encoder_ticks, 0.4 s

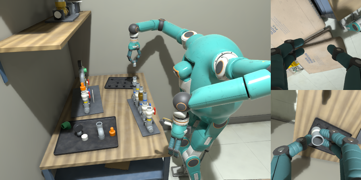R joints 79 89 -60 113 101 -92 25, 402 -346 249, 1 -1 -100, 95 31 0, 13, tips 0 -15 144, 12 15 146, -12 16 146. L joints 22 111 -32 122 -80 63 -99, 304 445 143, 0 -1 -100, -59 -81 1, 48, tips 0 33 145, 12 -32 146, -12 -32 147. Torso joints 481. Base. Camera 522 987 745, -8 -87 -49, -99 10 -3
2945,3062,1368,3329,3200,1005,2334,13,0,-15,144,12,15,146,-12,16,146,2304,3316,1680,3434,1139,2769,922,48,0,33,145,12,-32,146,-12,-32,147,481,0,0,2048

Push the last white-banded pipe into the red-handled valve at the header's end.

3050,2905,1358,3371,3220,953,2551,0,0,13,128,12,-7,135,-12,-9,135,2303,3311,1680,3432,1136,2773,923,48,0,33,145,12,-32,146,-12,-32,147,482,0,0,2048
